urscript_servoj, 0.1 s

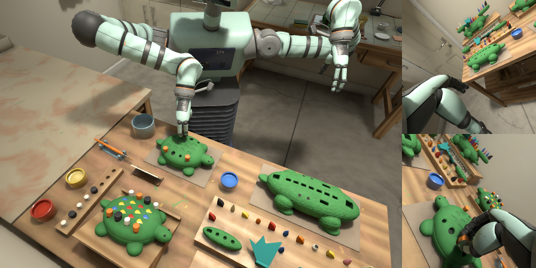R joints 135 62 -104 131 99 -95 143, 498 -120 81, 4 -3 -100, 97 -26 4, 7, tips 13 28 104, 20 48 105, 5 48 105. L joints 27 88 41 128 139 -131 90, 410 359 207, 0 0 -100, -100 0 0, 81, tips 13 10 103, 18 -89 104, 3 -90 105. Torso joints 114. Base. Camera 1004 -112 632, -67 6 -74, 7 100 2
servoj([2.3525, 1.0862, -1.8068, 2.2797, 1.7343, -1.6650, 2.4878]) # right
rq_move(233) # right
set_thumb([0.013, 0.028, 0.104]) # right
set_index([0.020, 0.048, 0.105]) # right
set_middle([0.005, 0.048, 0.105]) # right
servoj([0.4769, 1.5307, 0.7119, 2.2351, 2.4303, -2.2877, 1.5710]) # left
rq_move(0) # left
set_thumb([0.013, 0.010, 0.103]) # left
set_index([0.018, -0.089, 0.104]) # left
set_middle([0.003, -0.090, 0.105]) # left
set_torso([0.114])
set_base([0.000, 0.000, 0.0000])

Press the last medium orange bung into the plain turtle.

servoj([2.3416, 1.0860, -1.8107, 2.2802, 1.7220, -1.6602, 2.4890]) # right
rq_move(255) # right
set_thumb([0.014, 0.040, 0.100]) # right
set_index([0.019, 0.043, 0.103]) # right
set_middle([0.005, 0.042, 0.102]) # right
servoj([0.4813, 1.5336, 0.7057, 2.2326, 2.4281, -2.2842, 1.5689]) # left
set_base([0.000, 0.000, 0.0002])
